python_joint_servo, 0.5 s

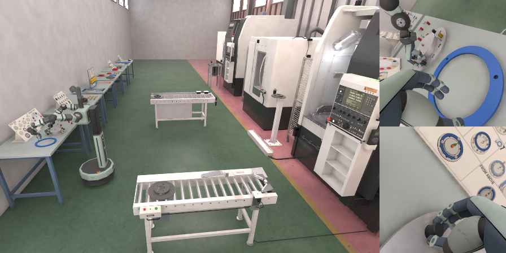R joints 104 -13 54 70 57 12 2, 570 57 879, 0 0 -100, 100 -9 0, 13, tips 12 27 104, 20 54 105, 5 52 104, -9 36 46. L joints 123 46 19 62 26 -75 -138, 503 406 967, -1 -1 -100, 0 100 -1, 41, tips 13 -12 104, 20 -66 105, 5 -67 105, -8 -34 56. Torso joints 738. Base. Camera -1120 3157 2307, -12 -91 -41, -99 12 1
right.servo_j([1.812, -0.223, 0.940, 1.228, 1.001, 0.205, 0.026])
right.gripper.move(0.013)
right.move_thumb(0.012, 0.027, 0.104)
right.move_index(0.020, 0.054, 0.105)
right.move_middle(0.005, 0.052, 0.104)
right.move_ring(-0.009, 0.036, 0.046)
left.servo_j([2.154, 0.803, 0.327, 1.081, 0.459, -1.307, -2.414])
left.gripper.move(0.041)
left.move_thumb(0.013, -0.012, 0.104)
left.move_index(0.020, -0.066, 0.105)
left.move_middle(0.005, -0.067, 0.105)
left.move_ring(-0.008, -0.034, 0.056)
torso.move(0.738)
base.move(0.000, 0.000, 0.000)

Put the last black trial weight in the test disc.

right.servo_j([1.833, -0.219, 0.951, 1.239, 1.012, 0.193, 0.028])
right.gripper.move(0.022)
right.move_thumb(0.012, 0.021, 0.104)
right.move_index(0.021, 0.059, 0.105)
right.move_middle(0.005, 0.058, 0.104)
right.move_ring(-0.009, 0.036, 0.047)
left.gripper.move(0.042)
left.move_middle(0.005, -0.066, 0.105)
left.move_ring(-0.008, -0.034, 0.055)
